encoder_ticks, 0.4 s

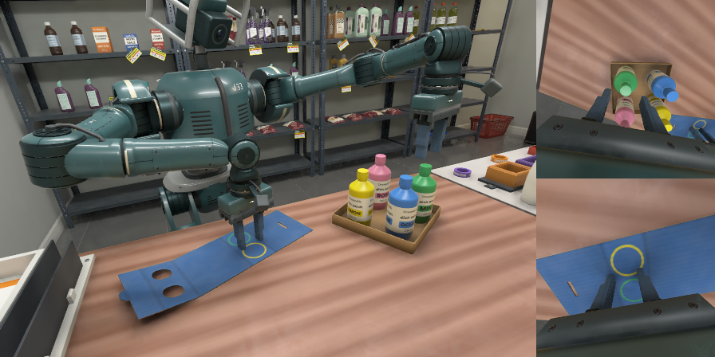R joints 90 32 -97 111 -93 83 -107, 400 -89 14, 0 0 -100, 10 -99 0, 38. L joints 105 39 -94 67 99 -100 30, 565 283 178, 0 0 -100, 3 -100 0, 50. Torso joints 268. Base. Camera 871 -322 393, -78 48 -41, 55 84 -6
3070,2413,939,3308,993,2993,830,38,3247,2487,984,2806,3172,910,2390,50,268,0,0,2048

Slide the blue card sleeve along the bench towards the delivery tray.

3058,2336,941,3234,991,2992,836,38,3246,2485,984,2801,3172,910,2387,50,267,0,0,2048
